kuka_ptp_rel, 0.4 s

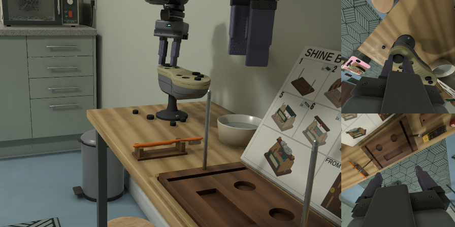R joints -20 6 -15 122 3 -101 13, 299 -179 291, 0 0 -100, 0 -100 0, 94. L joints -1 -4 57 86 -16 -93 18, 242 498 164, -10 -15 -98, 85 -53 0, 29. Torso joints 744. Base. Camera 137 -757 367, 9 96 -28, 100 -8 4

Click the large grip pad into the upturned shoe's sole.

R: PTP_REL {A1 -0.02, A2 0.00, A3 -0.04, A4 -0.06, A5 0.00, A6 0.08, A7 0.03}
L: PTP_REL {A1 0.41, A2 -0.60, A3 0.87, A4 2.01, A5 -0.07, A6 -2.18, A7 -0.40}
L: GRIP(44.0)
